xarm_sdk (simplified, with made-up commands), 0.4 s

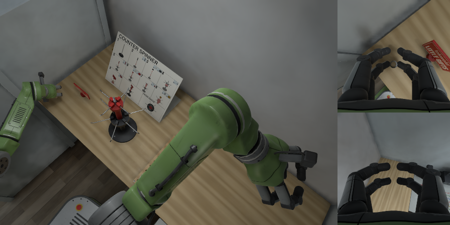R 564 -517 1485, 14 -81 -57, -98 -18 0, 11, tips 19 -14 130, 18 14 130, -18 14 131, -18 -14 131. L 568 450 894, 37 34 -87, 68 -74 0, 13, tips 18 15 147, 18 -15 147, -18 -16 147, -18 16 147. Base. Camera 354 -302 1938, 40 17 -90, 54 -84 8
right.set_servo_cartesian([563.7, -516.5, 1484.9, 179.8, -55.1, -79.6])
right.set_gripper_position(76)
right.move_thumb(19.0, -13.6, 130.4)
right.move_index(18.4, 13.7, 130.2)
right.move_middle(-18.4, 13.5, 130.6)
right.move_ring(-18.4, -13.9, 130.8)
left.set_servo_cartesian([568.1, 450.5, 893.7, 179.9, -30.0, 42.7])
left.set_gripper_position(90)
left.move_thumb(18.4, 14.8, 146.9)
left.move_index(18.4, -14.6, 146.8)
left.move_middle(-18.4, -15.6, 147.0)
left.move_ring(-18.4, 15.6, 146.9)
base.move(0.0, 0.0, 0.0)

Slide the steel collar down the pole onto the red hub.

right.set_servo_cartesian([564.1, -516.0, 1485.0, 179.8, -55.1, -79.6])
right.set_gripper_position(77)
right.move_thumb(18.9, -13.2, 130.0)
right.move_index(18.4, 13.5, 130.1)
right.move_middle(-18.4, 13.7, 130.7)
right.move_ring(-18.4, -14.1, 130.9)
left.set_servo_cartesian([567.3, 432.9, 909.0, 178.9, -30.1, 43.2])
left.set_gripper_position(95)
left.move_thumb(18.4, 15.2, 146.5)
left.move_index(18.4, -15.0, 146.9)
left.move_middle(-18.4, -10.6, 144.8)
left.move_ring(-18.4, 10.6, 145.6)
base.move(-0.2, 0.0, 0.0)
